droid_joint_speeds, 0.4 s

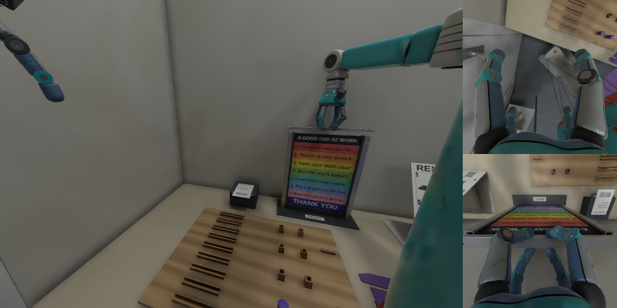R joints 9 95 -7 61 96 -96 -9, 302 -739 370, -2 4 -100, 95 -30 -3, 29, tips 0 -22 122, 21 0 122, 0 21 122, -20 0 122. L joints 100 27 -66 86 -78 99 -9, 419 6 465, 0 0 -100, 0 -100 0, 126, tips 0 73 123, 73 0 123, 0 -73 123, -73 0 123. Torso joints 593. Base. Head -46 17. Camera 141 -68 453, 66 -68 -30, -72 -70 0

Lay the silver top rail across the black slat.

[0.01, -0.02, -0.01, -0.01, -0.02, 0.00, -0.01, 0.88, 0.000, 0.000, 0.000, 0.000, 0.000, 0.000, 0.000, 0.000, 0.000, 0.000, 0.000, 0.000, 0.00, 0.00, 0.00, -0.01, 0.00, 0.00, 0.00, 0.00, 0.000, 0.000, 0.000, 0.000, 0.000, 0.000, 0.000, 0.000, 0.000, 0.000, 0.000, 0.000, 0.000, 0.000, 0.000, 0.000, 0.00, 0.00]
